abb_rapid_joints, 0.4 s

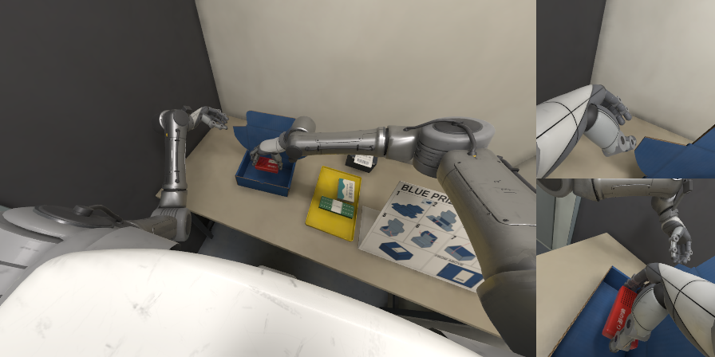R joints 77 22 -93 91 81 -30 -5, 563 158 899, -1 3 -100, 0 100 3, 96, tips 9 -6 134, 24 107 137, 7 106 136, -11 107 131. L joints 16 17 23 103 48 -72 33, 670 381 981, 32 -75 -58, -92 -40 0, 30, tips 15 -28 134, 25 -74 135, 6 -74 135, -11 -74 131. Torso joints 812. Base. Head 16 57. Camera 125 24 1498, 53 15 -84, 28 -96 0
T_ROB_R: MoveAbsJ [76.5,21.6,-92.8,91.0,80.9,-30.2,-5.1], vmax, fine, tool0;
T_ROB_R: g_MoveTo 96.3;
T_ROB_R: Set_thumb [9.3,-6.1,133.6];
T_ROB_R: Set_index [24.4,106.8,136.6];
T_ROB_R: Set_middle [6.6,105.9,135.5];
T_ROB_R: Set_ring [-11.2,106.7,131.3];
T_ROB_L: MoveAbsJ [16.2,17.2,22.8,103.3,48.3,-71.9,33.2], vmax, fine, tool0;
T_ROB_L: g_MoveTo 29.8;
T_ROB_L: Set_thumb [14.8,-27.8,133.9];
T_ROB_L: Set_index [24.9,-73.8,135.4];
T_ROB_L: Set_middle [6.4,-73.6,135.2];
T_ROB_L: Set_ring [-10.9,-74.3,130.9];
Set_torso [812.4];
Set_base [0.0,0.0,0.0];
Set_head [16.5,56.5];

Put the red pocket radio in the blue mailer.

T_ROB_R: MoveAbsJ [77.4,20.2,-93.1,88.7,84.8,-29.8,-9.1], vmax, fine, tool0;
T_ROB_R: g_MoveTo 81.4;
T_ROB_R: Set_thumb [7.3,8.8,135.6];
T_ROB_R: Set_index [24.8,103.6,137.4];
T_ROB_R: Set_middle [6.5,98.2,136.1];
T_ROB_R: Set_ring [-10.4,102.8,132.3];
T_ROB_L: MoveAbsJ [16.1,17.1,22.8,103.2,48.4,-71.8,33.1], vmax, fine, tool0;
T_ROB_L: g_MoveTo 29.9;
T_ROB_L: Set_thumb [14.6,-27.5,133.9];
T_ROB_L: Set_index [25.0,-73.5,135.4];
T_ROB_L: Set_middle [6.5,-73.2,134.8];
T_ROB_L: Set_ring [-10.9,-74.2,131.0];
Set_torso [813.7];
Set_base [-0.2,0.1,0.0];
